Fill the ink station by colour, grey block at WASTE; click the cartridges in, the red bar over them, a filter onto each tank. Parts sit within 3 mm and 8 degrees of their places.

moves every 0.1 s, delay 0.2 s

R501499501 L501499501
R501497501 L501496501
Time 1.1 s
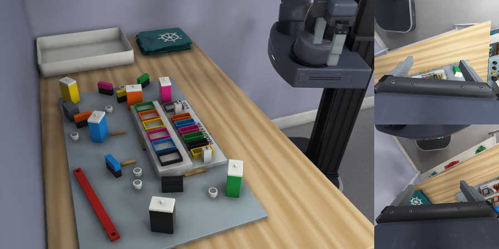C537 R553578577500600500496500400110e603514637 L579586440500600500496500400110e617515508

R501490501e500491500 L501489501e500491500
R501482501e500482500 L501482501e500482500
R501479501e500478500 L501479501e500478500
R501484502e500482500 L501483502e500482500
R501492502e500490500 L501491501e500490500
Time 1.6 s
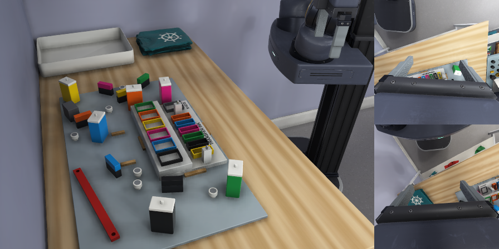C537 R553572577500600500496500400110e603510637 L579581440500600500496500400110e617512508

L501496501
hold
hold
hold
R501499501
B499501497
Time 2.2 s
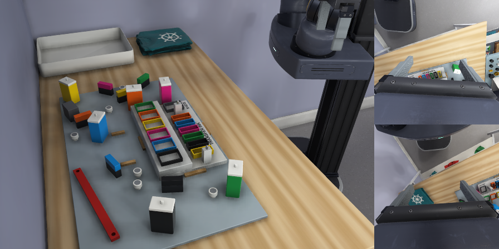C537 R553569577500600500496500400110e603505637 L579577440500600500496500400110e617507508

B498505490
B496509480
B494513470
L501500500 B492517461
B490521453
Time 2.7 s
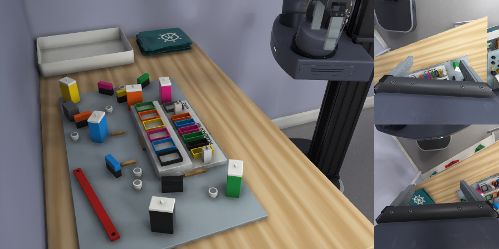C537 R554569577500600500492500400110e605505636 L574577440500600500492500400110e615507506

B489524446
B488527439
B487530433
B486533427
B485534425
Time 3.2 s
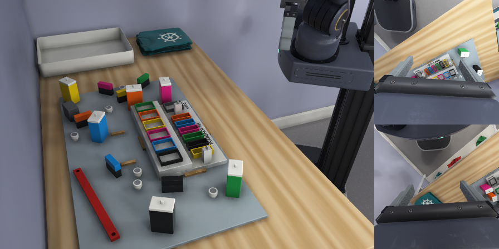C537 R560569580500600500472500404110e621505628 L552577441500600500472500404110e606507498

B485536421
B485536420
B485535421
B485535422
B485534424
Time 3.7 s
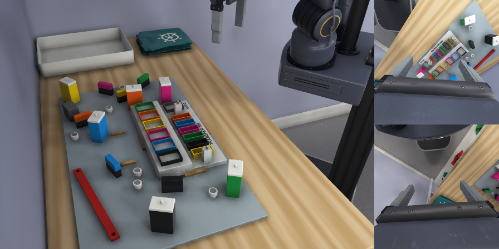C537 R569569580500600500445500417110e641505608 L520577449500600500445500417110e589507489

B486534425
B487531431
B488528437
B488526440
B490522449
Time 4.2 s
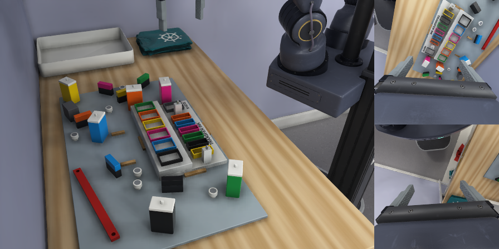C537 R577569578500600500424500435110e654505585 L494577466500600500424500435110e571507485

B491520456
B492516466
B494511475
B497507484
B499503493
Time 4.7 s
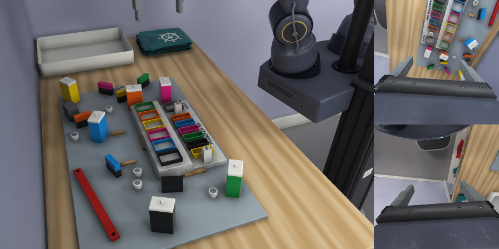C537 R581569576500600500414500449110e659505568 L480577480500600500414500449110e559507485

hold
hold
hold
hold
L494503502501499501460
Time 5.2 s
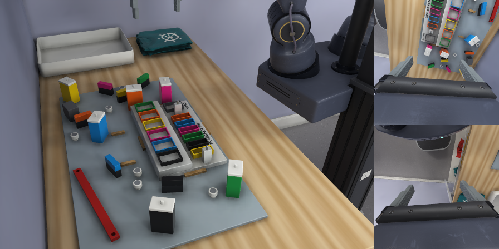C537 R582569576500600500413500451110e659505566 L479577482500600500413500451110e557507485

L485507504501498502460
L472515508502496502460
L462521511504494503500
L455524512505493504500
L453524513505493505460
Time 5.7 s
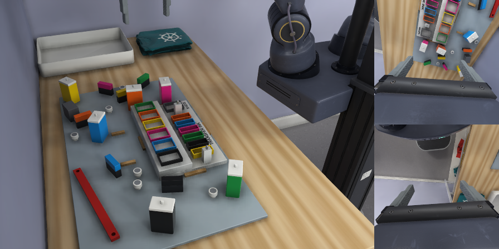C537 R582569576500600500413500451110e659505566 L470582485498600503415500447105e550508486

L452525513504493505467
L452524513504493505500
L452524513505492506500
L452524512505492506500
L453525512505493505500
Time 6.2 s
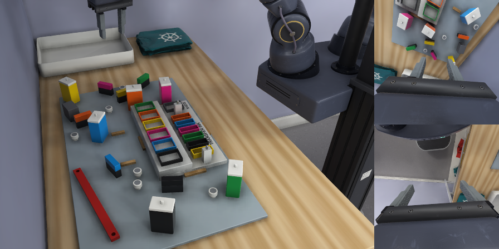C537 R582569576500600500413500451110e659505566 L443597492490599510423499436050e527519489

L452527512505493505500
L454528512504493505500
L454530512504493505500
L457534511505492505500
L461537510505492505500
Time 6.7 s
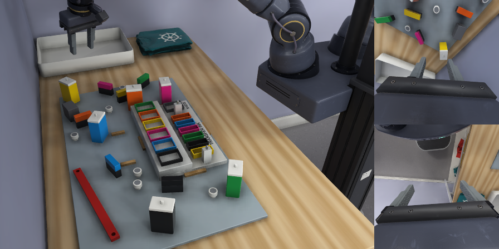C537 R582569576500600500413500451110e659505566 L417612500480597517433499426050e507537492

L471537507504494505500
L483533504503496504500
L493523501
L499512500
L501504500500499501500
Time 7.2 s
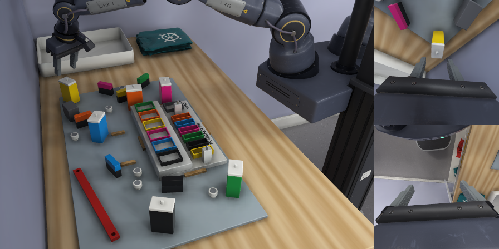C537 R582569576500600500413500451110e660505566 L401632504472594521441500419050e495560494

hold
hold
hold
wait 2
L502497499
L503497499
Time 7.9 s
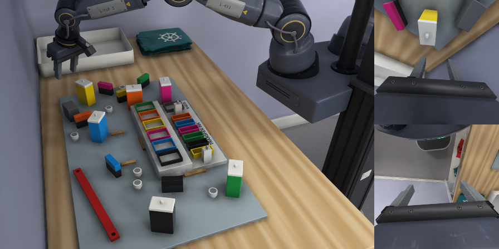C537 R582569576500600500413500451110e660505566 L400634504471593521442500419050e494561494

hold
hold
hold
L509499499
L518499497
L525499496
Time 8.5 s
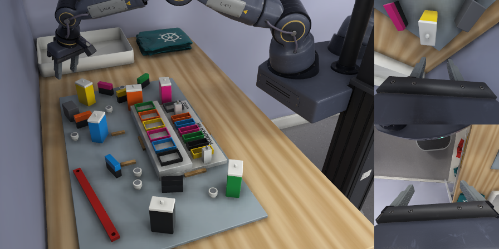C537 R582569576500600500413500451110e660505566 L401633504471593521442500419050e494560494

L526501495500501500500
L524505496
L519511497
L511517498
L505522498
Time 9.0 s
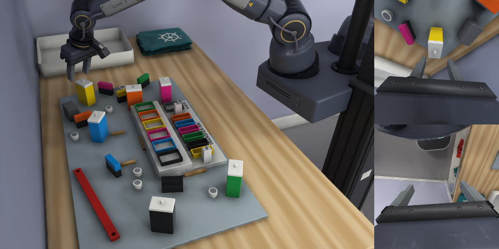C537 R582569576500600500413500451110e660505566 L412635502471593521441500419050e501547491

L502519499
L501512500
L501505500
hold
hold
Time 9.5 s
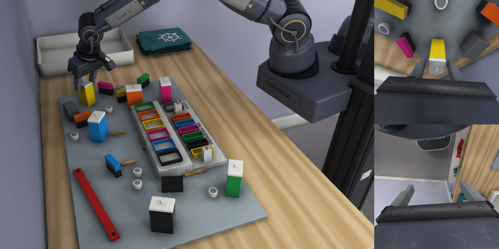C537 R582569576500600500413500451110e659505566 L415645501471593521441500419050e499550490

L501499500500500500477
hold
hold
hold
hold
hold
